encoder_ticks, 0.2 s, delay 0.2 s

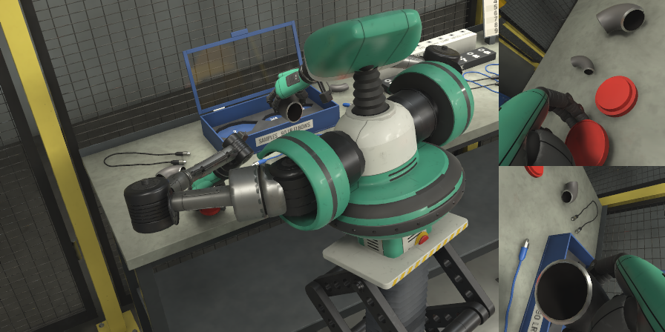R joints 77 60 -59 132 55 -76 3, 483 -153 178, 43 -34 -84, 59 80 -3, 48, tips 16 19 124, 25 80 125, 5 84 126, -10 43 55, -22 42 50. L joints 91 52 -99 126 43 -96 113, 453 181 24, 1 1 -100, -80 -60 -1, 54, tips 15 -13 124, 24 -81 125, 7 -82 125, -10 -41 57, -22 -41 52. Torso joints 237. Base. Camera -673 829 977, 68 -48 -55, -63 -77 -11
2925,2736,1375,3555,2669,1179,2086,48,16,19,124,25,80,125,5,84,126,-10,43,55,-22,42,50,3079,2640,922,3481,2541,956,3335,54,15,-13,124,24,-81,125,7,-82,125,-10,-41,57,-22,-41,52,237,0,0,2048

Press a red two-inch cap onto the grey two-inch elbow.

2916,2741,1324,3595,2558,1227,1935,33,17,54,112,22,61,122,6,62,120,-10,43,55,-22,42,50,3129,2654,986,3509,2613,923,3265,39,15,-27,122,23,-76,125,6,-73,124,-10,-42,56,-22,-42,51,237,0,0,2048
